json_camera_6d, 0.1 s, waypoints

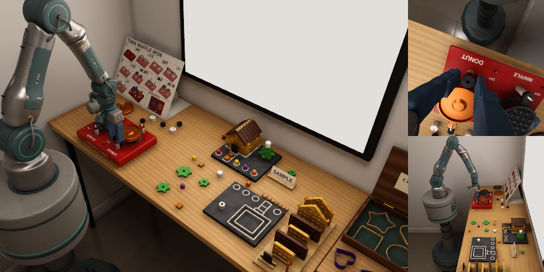R -387 0 1637, -1 78 63, -78 -40 48, 33. Base. Camera 1139, 0 -77 -63
{"arm": {"position": [-0.387, 0.000, 1.637], "rotation": [-0.628, 0.486, -0.608, -0.778, -0.399, 0.484], "gripper": 0.033}, "base": [0.000, 0.000, 0.000]}

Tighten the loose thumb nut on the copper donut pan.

{"arm": {"position": [-0.390, 0.008, 1.628], "rotation": [0.077, 0.626, -0.776, -0.997, 0.043, -0.064], "gripper": 0.033}, "base": [0.000, 0.000, 0.000]}
